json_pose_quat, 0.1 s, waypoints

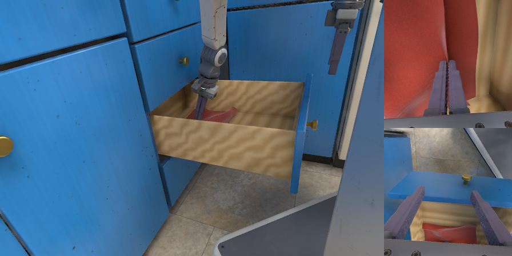R 472 -175 542, 6 5 -100, -70 71 -1, 78. L 752 132 354, 23 24 -94, 66 67 34, 2. Camera -11 373 742, 85 -23 -48, -33 -94 -12
{"right": {"position": [0.472, -0.175, 0.542], "rotation": [0.037, -0.379, 0.925, 0.009], "gripper": 0.078}, "left": {"position": [0.752, 0.132, 0.354], "rotation": [0.063, 0.375, 0.911, 0.159], "gripper": 0.002}}

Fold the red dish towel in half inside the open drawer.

{"right": {"position": [0.472, -0.174, 0.541]}, "left": {"position": [0.762, 0.142, 0.351], "rotation": [0.071, 0.373, 0.908, 0.177], "gripper": 0.000}}
